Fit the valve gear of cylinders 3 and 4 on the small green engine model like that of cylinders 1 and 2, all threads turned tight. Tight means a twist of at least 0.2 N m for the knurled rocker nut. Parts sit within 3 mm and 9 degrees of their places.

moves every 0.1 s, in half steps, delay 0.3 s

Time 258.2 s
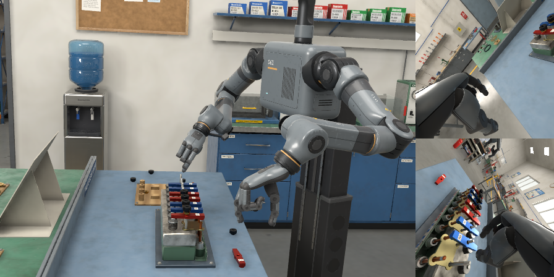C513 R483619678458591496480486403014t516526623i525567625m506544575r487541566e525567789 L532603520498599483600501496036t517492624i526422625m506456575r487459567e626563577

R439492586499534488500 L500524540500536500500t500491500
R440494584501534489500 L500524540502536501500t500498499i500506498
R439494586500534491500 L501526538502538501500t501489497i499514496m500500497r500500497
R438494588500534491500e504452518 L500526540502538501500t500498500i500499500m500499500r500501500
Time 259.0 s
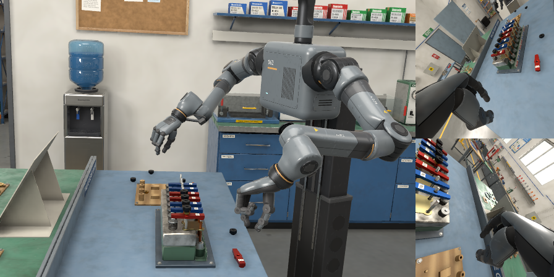C513 R457616717475596511434492426014t517526623i525567625m506544575r487541566e530546802 L532614538488599488582503442012t518474623i525437624m506456574r487460566e626566579

R447494574500528491500e490470502 L500524540502538501500
R457496563499524493500 L498524539500536500500
R468506546501520494500 L499526538500536500500
R478518531502514496500 L500524540502538501500
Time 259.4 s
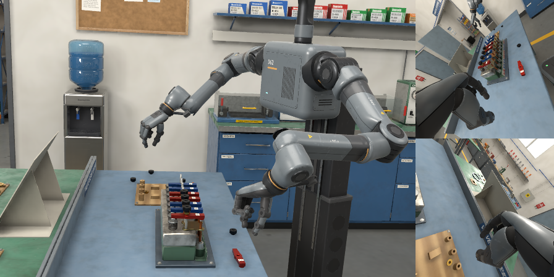C513 R445615735487598514417497444014t517526623i525567625m506544575r487541566e530538804 L531619547483598493562505422016t517476624i525431625m506456575r487460566e624567579

R487520516 L500524540502536501500
R496516507 L501524538500536500500
L500524540500538500500
L499522538502534501500
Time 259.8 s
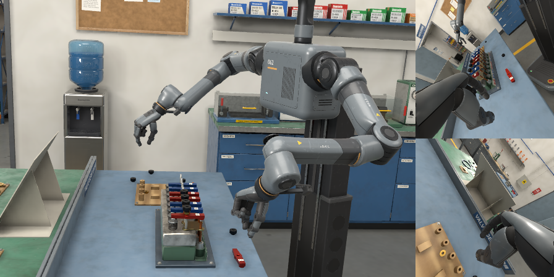C513 R439617744493599516410501456014t516526623i525567625m506544575r487541566e528536803 L531625555482598498538505408016t517476624i525431625m506456575r487460566e620568579

R501500498 L498514521503520499500
L499504506
L500500500500502500500
hold
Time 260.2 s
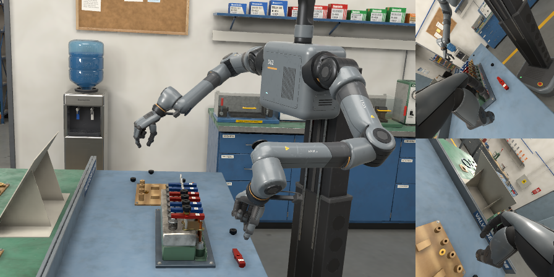C513 R439619745493598516411500455014t517526623i525567625m506544575r487541566e528538803 L531630564481598504513506401016t517476624i525431625m506456575r487460566e616570579

hold
L501510516500514500500
L499522533500530500500
L497526541500536500500
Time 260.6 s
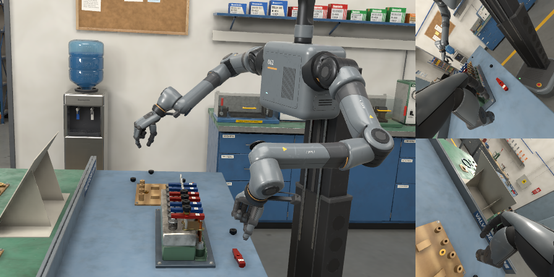C513 R439619745493598516411500455014t517526623i525567625m506544575r487541566e528538803 L531630564482598504511506401016t517476624i525431625m506456575r487460566e615570578

L497524541501538498500
L499524542501538498500
L498524539502538501500
L498524539502536501500
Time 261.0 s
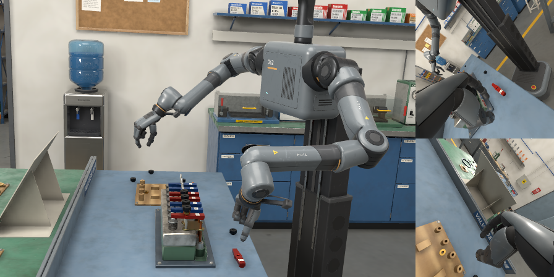C513 R439619745493598516411500455014t517526623i525567625m506544575r487541566e528538803 L531634571483598508490507401016t517476624i525431625m506456575r487460566e612571579

L498524539501536498500
L497524541501538498500
L498524539502536501500
L498524539502536501500e474504503
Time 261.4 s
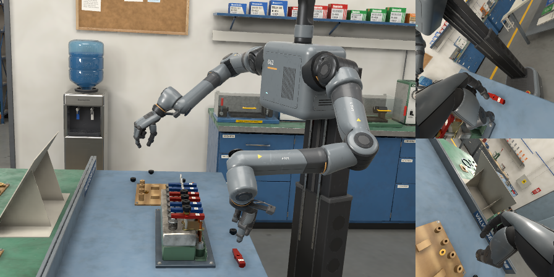C513 R439619745493598516411500455014t517526623i525567625m506544575r487541566e528538803 L531640580486598514463508408016t517476624i525431625m506456575r487460566e606573579

L499524542501538498500e470492494
L498524539500538500500e468494497
L498524539500536500500e467496499
L497524541500536500500e465494498
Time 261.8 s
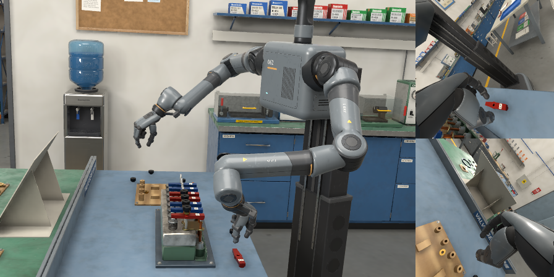C513 R439619745493598516411500455014t517526623i525567625m506544575r487541566e528538803 L531645589491598518438509422016t517476624i525431625m506456575r487460566e599575581

L498524539502536501500e467500504
L499526538503534499500
L499532533501528498500
L499538520500516500500
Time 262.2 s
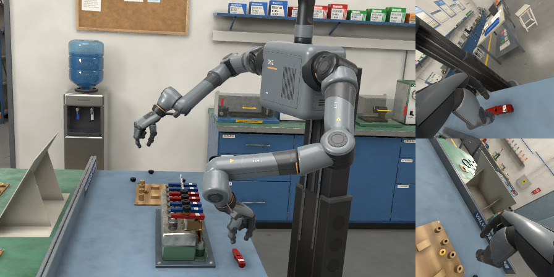C513 R439619745493598516411500455014t517526623i525567625m506544575r487541566e528538803 L531651598496598520419509442016t517476624i525431625m506456575r487460566e592574580

L499542506
L501532498
L501518498
L500508500
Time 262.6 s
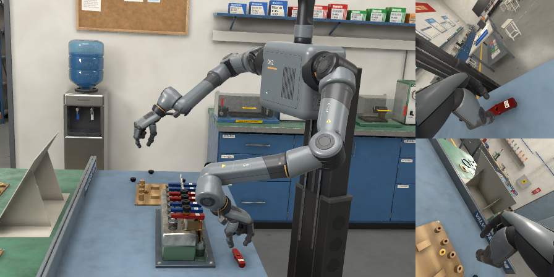C513 R439619745493598516411500455014t517526623i525567625m506544575r487541566e528538803 L531658603501598522410510457016t517476624i525431625m506456575r487460566e586576584

hold
hold
hold
L503508499
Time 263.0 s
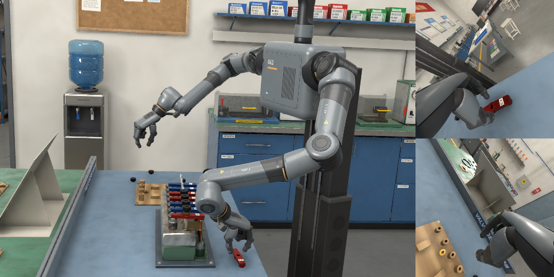C513 R439619745493598516411500455014t517526623i525567625m506544575r487541566e528538803 L531662603501598522410510457016t517476624i525431625m506456575r487460566e584577585

L505516498
L504522500498500499500
L503524499
L501520498
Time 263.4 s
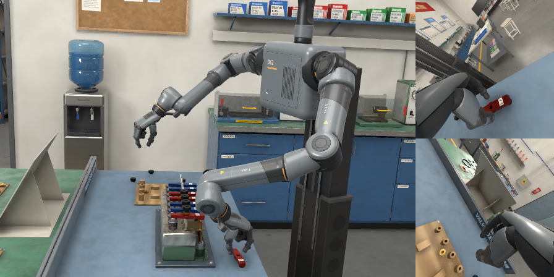C513 R439619745493598516411500455014t517526623i525567625m506544575r487541566e528538803 L531663603501598521410510457016t517476624i525431625m506456575r487460566e584578586

L500514500
hold
hold
hold
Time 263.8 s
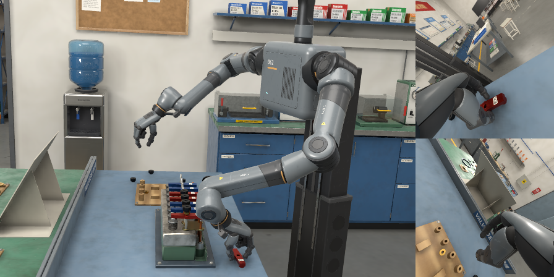C513 R439619745493598516411500455014t517526623i525567625m506544575r487541566e528538803 L532668603501598521410510457016t517476624i525431625m506456575r487460566e583579587

hold
Lt500496500i500503500
Lt500494500i500505500
Lt500494500
Lt500494500i500505500
Lt500495500i500505500
